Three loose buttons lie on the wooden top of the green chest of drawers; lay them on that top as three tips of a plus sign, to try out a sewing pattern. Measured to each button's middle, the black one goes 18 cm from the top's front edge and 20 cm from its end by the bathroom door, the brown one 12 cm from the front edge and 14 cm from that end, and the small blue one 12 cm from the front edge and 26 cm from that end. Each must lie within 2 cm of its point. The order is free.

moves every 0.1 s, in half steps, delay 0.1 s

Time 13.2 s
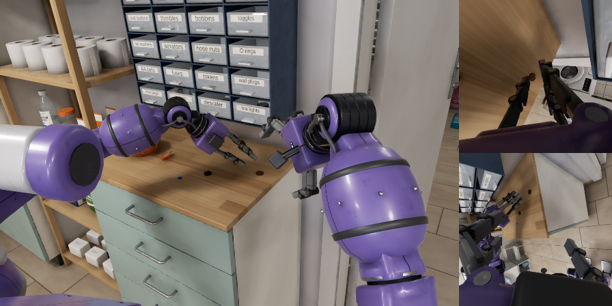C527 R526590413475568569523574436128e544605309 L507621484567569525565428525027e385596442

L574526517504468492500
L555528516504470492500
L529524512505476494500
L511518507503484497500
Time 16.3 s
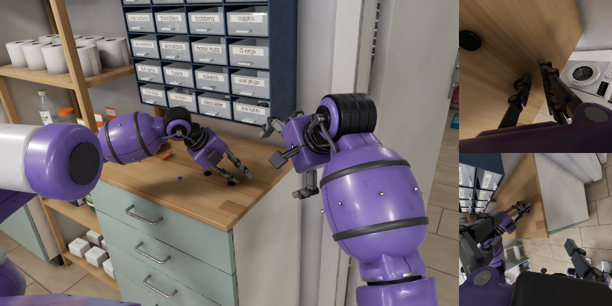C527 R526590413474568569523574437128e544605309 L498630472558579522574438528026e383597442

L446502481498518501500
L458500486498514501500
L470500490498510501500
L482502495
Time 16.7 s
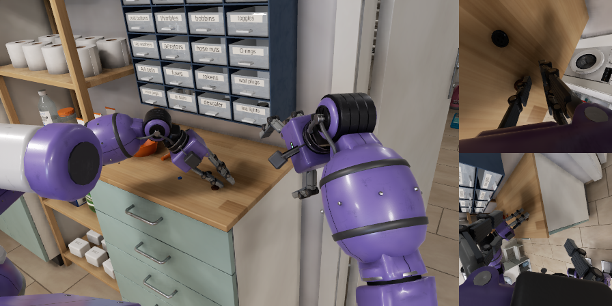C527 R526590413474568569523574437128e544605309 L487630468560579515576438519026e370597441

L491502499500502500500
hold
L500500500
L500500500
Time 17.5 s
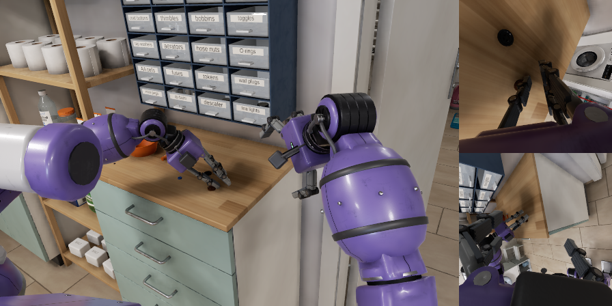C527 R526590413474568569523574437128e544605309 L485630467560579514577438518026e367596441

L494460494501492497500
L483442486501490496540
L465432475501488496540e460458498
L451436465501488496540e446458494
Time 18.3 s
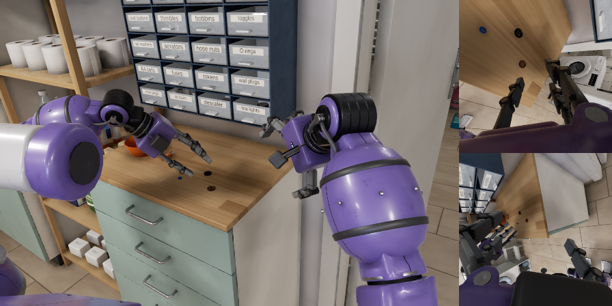C527 R526590413474568569523574437128e544605309 L469608456562575524570434527061e351584439

L435466457499490498540
L438470461499490498540
L448478466499492498540
L463484474501494497540
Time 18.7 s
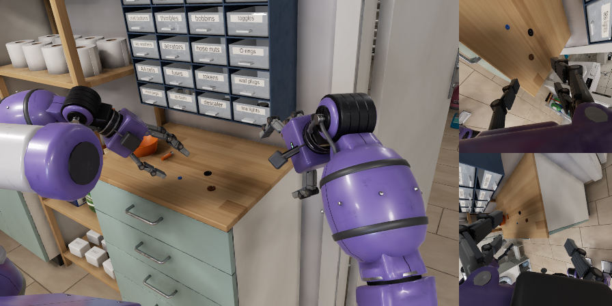C527 R526590413474568569523574437128e544605309 L455601447561573530566432532080e337575432

L479492486499496498539
hold
hold
hold
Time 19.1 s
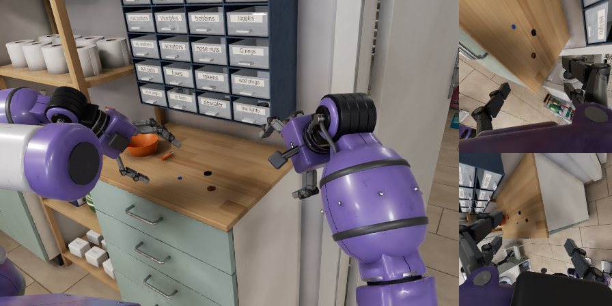C527 R526590413474568569523574437128e544605309 L451599445562572532564431533115e330570428

hold
hold
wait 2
L501498502
hold
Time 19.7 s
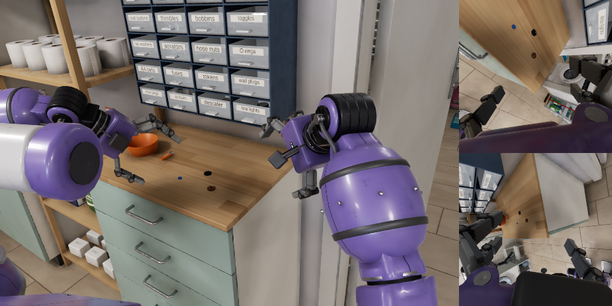C527 R526590413474568569523574437128e544605309 L451599445561572531564431533128e331570428

hold
L502500499
hold
L500500500
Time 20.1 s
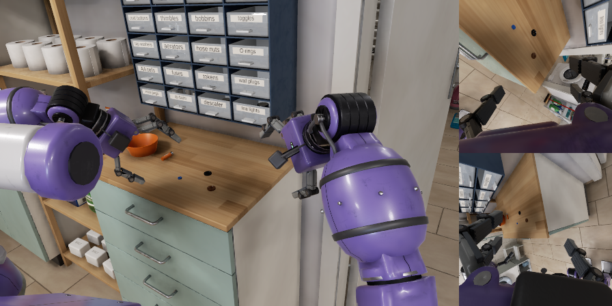C527 R526590413474568569523574437128e544605309 L452599445561572531564431533128e331570428

hold
hold
hold
hold
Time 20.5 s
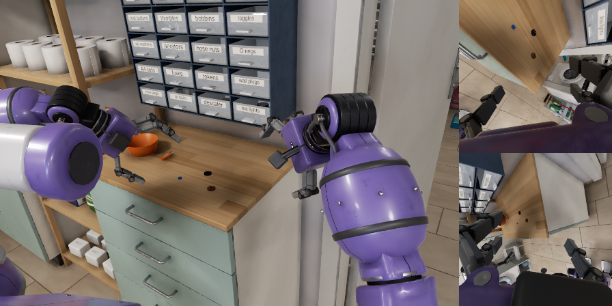C527 R526590413474568569523574437128e544605309 L452599445561572531564431533128e331570428

hold
hold
hold
hold
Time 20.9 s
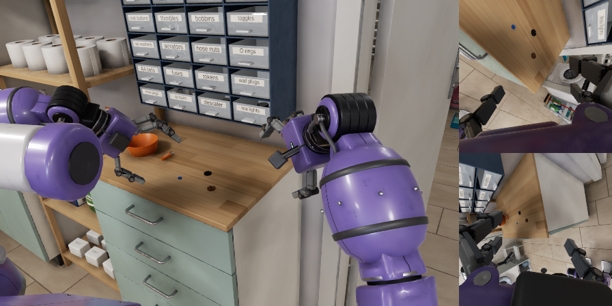C527 R526590413474568569523574437128e544605309 L452599445561572531564431533128e331570428

done
